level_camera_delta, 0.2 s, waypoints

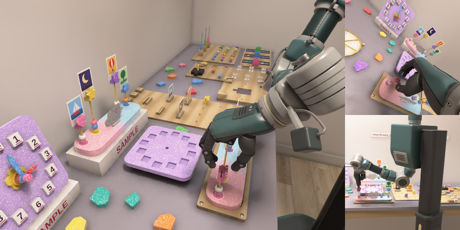R 104 315 342, 0 99 12, -93 -4 36, 28, tips 14 26 125, 24 68 125, 7 68 125, -10 40 64, -22 39 58. Base. Camera 1255, 0 52 86, 100 -1 0

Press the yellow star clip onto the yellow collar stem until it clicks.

R502473519500500500501t500500500i500499500m500499500r500500501l500500500
